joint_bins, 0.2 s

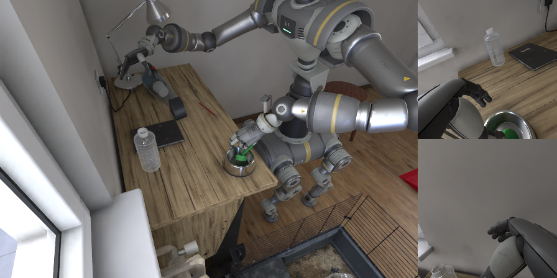R joints 69 29 -33 83 -114 48 -136, 775 -85 1034, 12 82 -56, 99 -6 13, 81, tips 12 -11 103, 17 89 104, 4 89 105, -10 90 102, -24 88 86. L joints 63 82 -71 134 39 -43 78, 496 231 873, -1 -35 -94, -100 -4 3, 49, tips 13 -8 105, 20 -70 106, 5 -69 105, -8 -34 54, -18 -33 47. Torso joints 198. Camera 819 747 1453, -27 -68 -69, -93 37 -1

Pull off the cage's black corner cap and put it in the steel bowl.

128 128 128 128 128 128 128 255 128 128 128 128 128 128 128 128 128 128 128 128 128 128 128 128 130 138 122 128 124 169 153 128 128 128 128 128 128 128 128 128 128 128 129 128 128 129 128
